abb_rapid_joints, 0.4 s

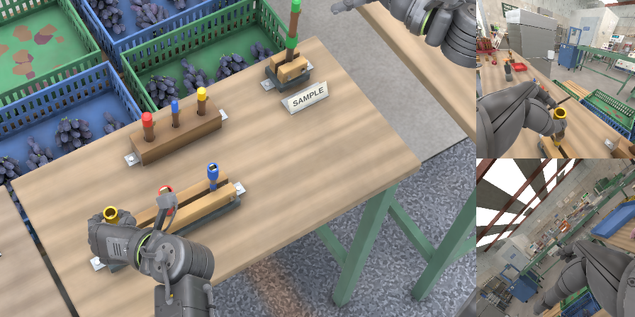R joints 41 65 -39 141 3 -62 157, 520 -187 451, 73 68 -5, 68 -73 1, 81, tips 13 -10 103, 18 89 104, 3 90 105, -11 90 102, -24 88 86. L joints 35 42 -52 101 3 -59 126, 621 196 161, 58 -47 -66, -64 -77 0, 9, tips 14 -24 104, 13 -53 106, 5 -37 53, -9 -35 47, -18 -35 43. Torso joints 800. Camera 149 473 1238, 31 -39 -87, -76 -65 2
T_ROB_R: MoveAbsJ [40.7,64.9,-38.7,141.2,3.3,-62.1,157.1], vmax, fine, tool0;
T_ROB_R: g_MoveTo 80.6;
T_ROB_R: Set_thumb [12.5,-10.3,103.3];
T_ROB_R: Set_index [17.8,89.0,104.3];
T_ROB_R: Set_middle [3.3,89.6,105.3];
T_ROB_R: Set_ring [-10.6,89.9,102.2];
T_ROB_R: Set_little [-23.6,87.8,85.8];
T_ROB_L: MoveAbsJ [35.4,42.2,-51.8,101.4,2.7,-59.1,125.9], vmax, fine, tool0;
T_ROB_L: g_MoveTo 8.6;
T_ROB_L: Set_thumb [13.6,-24.2,104.3];
T_ROB_L: Set_index [13.5,-53.4,105.6];
T_ROB_L: Set_middle [5.3,-37.5,52.5];
T_ROB_L: Set_ring [-8.9,-35.2,46.9];
T_ROB_L: Set_little [-18.5,-35.3,42.6];
Set_torso [800.2];

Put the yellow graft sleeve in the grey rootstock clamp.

T_ROB_L: MoveAbsJ [35.6,40.3,-52.2,100.2,1.5,-59.4,126.0], vmax, fine, tool0;
T_ROB_L: g_MoveTo 0.0;
T_ROB_L: Set_thumb [14.8,-35.3,101.3];
T_ROB_L: Set_index [14.9,-41.8,102.2];
T_ROB_L: Set_middle [5.3,-37.5,52.4];
T_ROB_L: Set_ring [-9.0,-35.4,46.8];
T_ROB_L: Set_little [-18.1,-35.3,42.4];
